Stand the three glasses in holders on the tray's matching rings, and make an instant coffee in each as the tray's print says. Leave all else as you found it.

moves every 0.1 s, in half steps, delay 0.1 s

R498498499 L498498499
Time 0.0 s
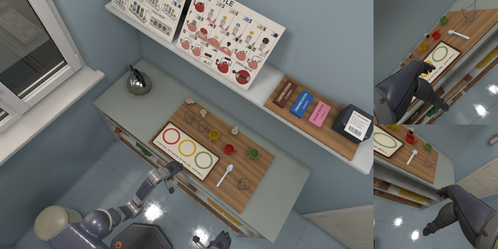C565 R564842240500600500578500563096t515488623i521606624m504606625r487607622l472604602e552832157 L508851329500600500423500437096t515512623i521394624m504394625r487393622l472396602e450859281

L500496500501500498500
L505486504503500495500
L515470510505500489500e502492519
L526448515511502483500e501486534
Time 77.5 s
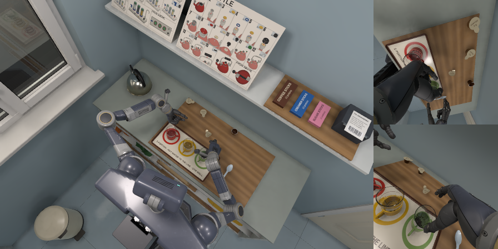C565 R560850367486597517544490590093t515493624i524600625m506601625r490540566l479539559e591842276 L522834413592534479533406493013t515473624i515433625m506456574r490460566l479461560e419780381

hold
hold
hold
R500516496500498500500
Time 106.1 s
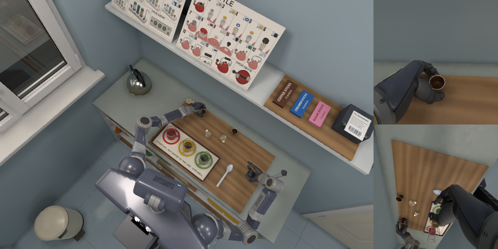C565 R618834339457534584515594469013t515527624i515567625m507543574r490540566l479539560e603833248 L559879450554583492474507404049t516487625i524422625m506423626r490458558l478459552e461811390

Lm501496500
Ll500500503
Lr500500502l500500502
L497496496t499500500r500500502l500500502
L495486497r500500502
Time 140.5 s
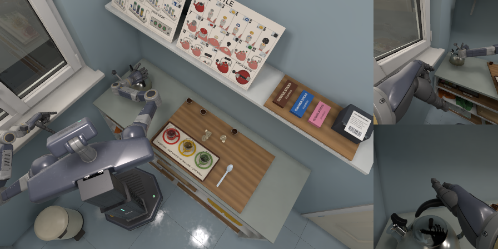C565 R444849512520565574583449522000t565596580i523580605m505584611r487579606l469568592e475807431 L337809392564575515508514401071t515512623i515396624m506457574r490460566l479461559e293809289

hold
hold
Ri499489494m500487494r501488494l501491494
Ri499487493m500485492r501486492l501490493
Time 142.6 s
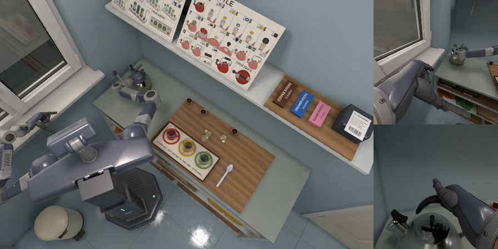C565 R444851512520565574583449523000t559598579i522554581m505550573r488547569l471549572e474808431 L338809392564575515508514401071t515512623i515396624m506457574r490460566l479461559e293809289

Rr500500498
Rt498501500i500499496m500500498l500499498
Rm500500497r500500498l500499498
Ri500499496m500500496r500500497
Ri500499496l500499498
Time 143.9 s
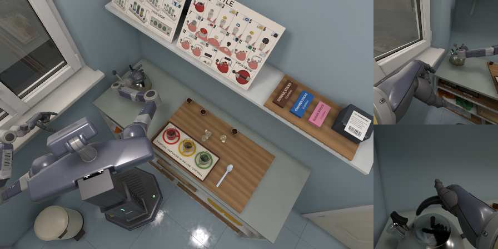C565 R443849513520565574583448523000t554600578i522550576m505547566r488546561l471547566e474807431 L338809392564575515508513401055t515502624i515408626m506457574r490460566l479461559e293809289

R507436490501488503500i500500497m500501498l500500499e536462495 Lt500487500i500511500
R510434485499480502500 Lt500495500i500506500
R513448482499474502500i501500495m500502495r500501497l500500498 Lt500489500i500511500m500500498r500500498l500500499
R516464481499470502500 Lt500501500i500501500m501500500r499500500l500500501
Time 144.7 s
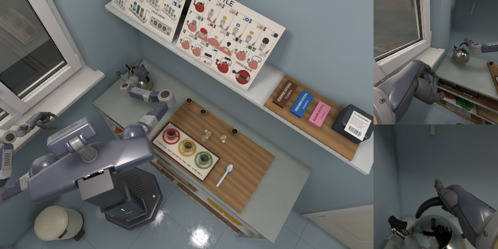C565 R447833509494564577570448549000t554600578i522547574m505545565r488546559l471548564e498794422 L338809392564575515508514401028t515484624i515425625m506457573r490460565l479461559e293809289

R516476481498466504500m501502496r500501497l500500499e561470447
R516476481499464502500l500500499e556470445
R516476481499466502500t501499500i500500495m500502496e549474444
R515476483498468504500t504498501r499501497l500500499e541478447
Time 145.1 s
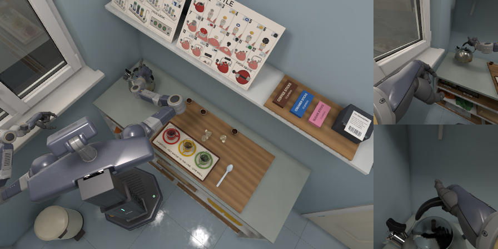C565 R450829505473563572555448566000t554600578i522545573m505544564r488545558l471548563e511788411 L338809392564575515508514401031t515485624i515421625m506456574r490460566l479461560e293809289

R513478486498470504500t507497501m500502496e534484452
R511480486498472504500t508497501i501500495m501502496l500500499e526484459
R511482486496476503500t507497501m501502496r500501497l500500499e522486464
R509482486497480501500m500502495e516488472
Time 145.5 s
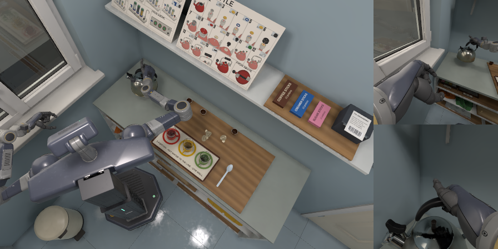C565 R452827503456563565539448576000t560598579i522544572m505544563r487544557l471548562e520786400 L338809392564575515508513401031t515485624i515421625m506456574r490460566l479461560e293809289

R507484490497484501500i500501495l500500499e510490480
R506484492497486501500r500501497
R506486492496488503500
R504488491497492501500i501501495l500500499
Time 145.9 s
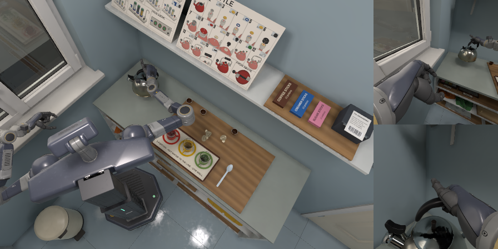C565 R453825501448562558528448581000t565596580i522543571m504543562r488544557l471548562e523787394 L338809392564575515508514401031t515485624i515421625m506456574r490460566l479461560e293809289

Rm501503495
R501488494496500500500i501501495m501503495r500501497l500500499
hold
hold
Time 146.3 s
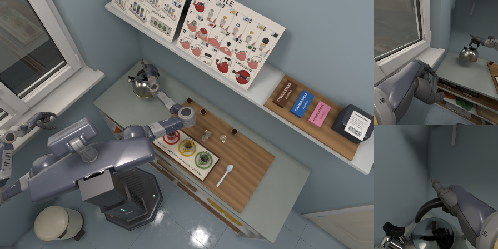C565 R454824501446562556526448582000t565596579i522543570m505542561r488543556l471548561e524788393 L338809392564575515508514401031t515485624i515421625m506456574r490460566l479461560e293809289

hold
Rm500503495l500500499
R500490491496500500500i500501495 L497498492
R497490492r500502497l500500499 L495498491
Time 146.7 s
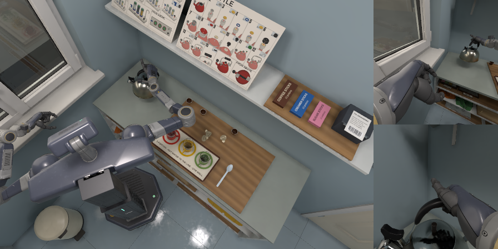C565 R453824501446562556526449582000t565596579i522542570m505542561r488543556l471547561e524788393 L338809392564575515508514401031t515485624i515421625m506456574r490460566l479461560e293809289

hold
L498500495500502500500
hold
R502490492i501501495m501503495l500500499
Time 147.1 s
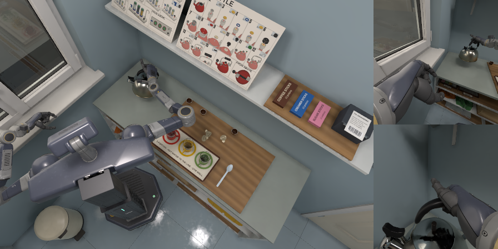C565 R453824501446563556526449582000t565596579i522542569m504542561r488543555l471547561e524787393 L337809392564575515507513401031t515485624i515421625m506456574r490460566l479461560e293810289

B500500499
B499498493
B497495483
B494492472
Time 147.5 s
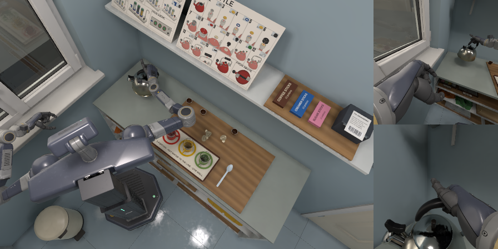C565 R454824500446562556526449582000t565596579i522542569m505541560r488543556l471547560e525787392 L338809392564575514506513401031t515485624i515421625m506456574r490460566l479461560e293810290

Rl500500499 B491489461
Ri501501495m500504495r499502497 B489487451
B488485443
B487483436
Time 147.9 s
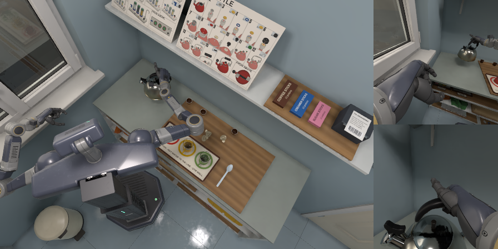C565 R481824492453562562536449578000t565596579i522541569m505541560r488542556l471547560e538787377 L352809399565575507495514401031t515485624i515421625m506456574r490460566l479461560e296810302

B485482430
R500490491496498500500l500500499 B484481427
Ri500502494m501504495r500502497 B484480425
B484480424
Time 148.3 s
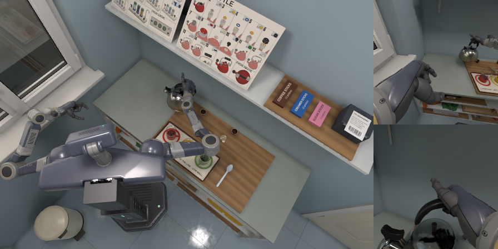C565 R525824472467563570551449569000t565596579i522540569m504541560r488542555l471546560e557786346 L380809408565575493474513404031t515485624i515421625m506456574r490460566l479461560e304810325

B484480425
R494494495496500500500 B484481428
Rl500500499 B485482433
Rr500502497 B487484440
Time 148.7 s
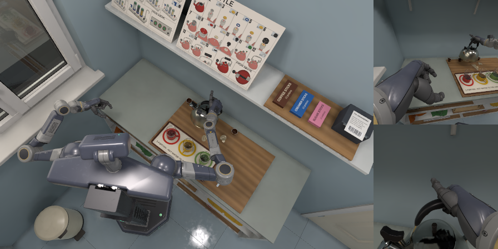C565 R569824439484563576566450556000t565596579i521540568m504540559r488542555l471546560e570786310 L413809410562576478452513413031t515485624i515421625m506456574r490460566l479461560e319810347

B489486447
B491489456
B493491466
Rl500500499 B496494476
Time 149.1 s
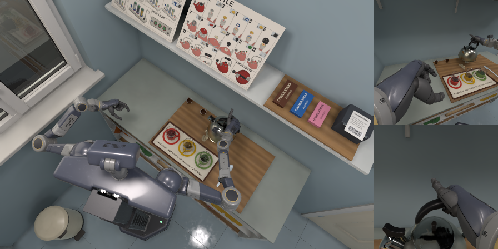C565 R594824409497563578574449544000t565596579i521540568m504540560r488542555l471546559e574787282 L435809407557576468438513422031t515485624i515421625m506456574r490460566l479461560e333810360

Rm501504495 B498497487
hold
Rr500502496
hold
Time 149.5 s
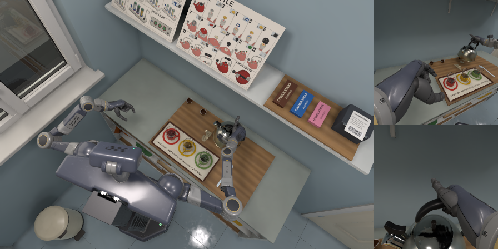C565 R600824400501563578576449540000t565596579i521541568m505540560r488541555l471546559e574787274 L441809405555576465435513425031t515485624i515421625m506456574r490460566l479461560e337810364

hold
R500490491l500500499
hold
hold
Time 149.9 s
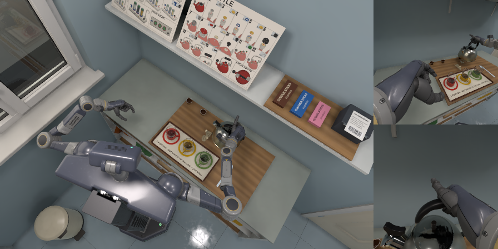C565 R599824400501563578576449540000t565595579i521541567m505540560r488541555l471546559e574787274 L441809405556575465435513425031t515485624i515421625m506456574r490460566l479461560e337810364

hold
Rl500500498
hold
R497494496497498501500 L511500492507504499500
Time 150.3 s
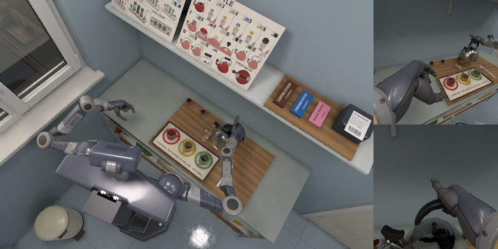C565 R599824400501563578576449540000t565595579i521540567m505540559r488541554l471545559e574786274 L441809405556575465435513425031t515485624i515421625m506456574r490460566l479461560e337810364

R495496493496492503500i501501495 L536504480519514498500
R496496485496486503500 L560508467530524497500
R500496482498484504500 L578508458539528497500e527502555
R502500483498480504500 L587508453544532497500e534492568
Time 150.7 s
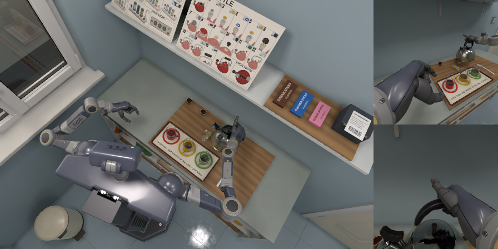C565 R599825399497563577574449545000t565595579i521540567m505540559r488541554l471545558e573789272 L449810402553579470428523435031t515485624i515421625m506456574r490460566l479461560e340812369

R499504484498474504500 L592510453546534498500e547492578
R498504481498472504500 L591512455546534496500e555488580
R498502477499468502500 L590512452546534496500
R499502475499466502500 L588510452546532496500
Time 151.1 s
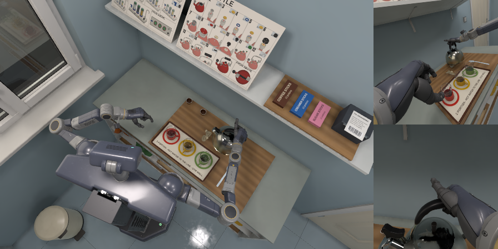C565 R599827396482563576565450557000t566595579i521540568m505540559r488541554l471545558e571798268 L470813393549586485416542467031t515485624i515421625m506456574r490460566l479461560e349809385

R501504476499464502500e500542513 L587510453546532496500
R499506479498462504500e503536521 L589512454545534495500
R498506477496464503500e510510529 L589512454545534495500
R499500475497464501500e514498536 L587512453546532496500
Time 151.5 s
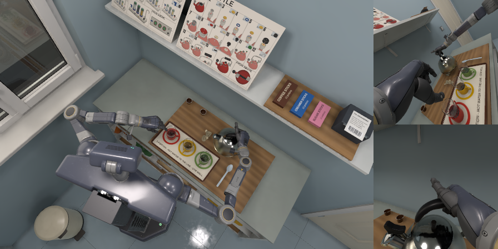C565 R599831392462562569547449572000t566595579i522540567m505540559r488541554l471545558e570809269 L490816383549587503413549506031t515485624i515421625m506456574r490460566l479461560e369804403

R499498479499466502500e517494544 L587512453546532496500
R497500483498468504500e517494548 L588514456545534495500
R496500485496470503500e513494546 L587514458545534495500
R494500484496474500500e514490545 L585514457546532496500
